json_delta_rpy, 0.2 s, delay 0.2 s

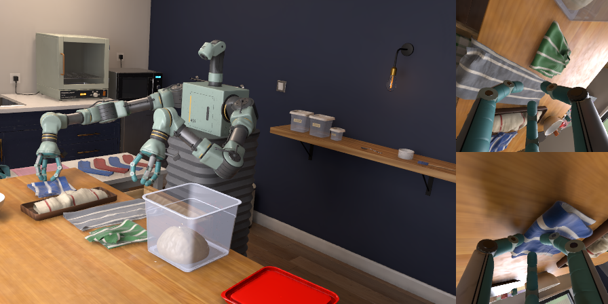R 717 -244 931, 27 38 -88, 14 89 43, 31, tips 0 -24 147, 20 12 147, -20 12 147. L 599 252 1045, 47 10 -88, 42 85 32, 35, tips 0 25 147, 22 -13 147, -22 -13 147. Base. Camera 1530 1517 1579, -71 -66 -25, -70 71 9

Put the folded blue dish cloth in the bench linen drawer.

{}
